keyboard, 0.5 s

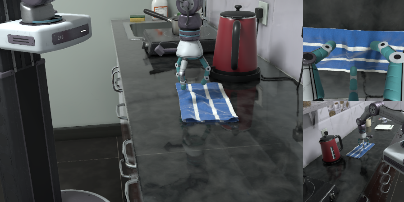R 103 367 1088, 0 100 0, 47 0 88, 67, tips 0 -41 123, 34 20 123, -35 20 123. Camera 429, -1 36 93, 100 2 0

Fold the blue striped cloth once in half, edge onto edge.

> d8 f37 w1
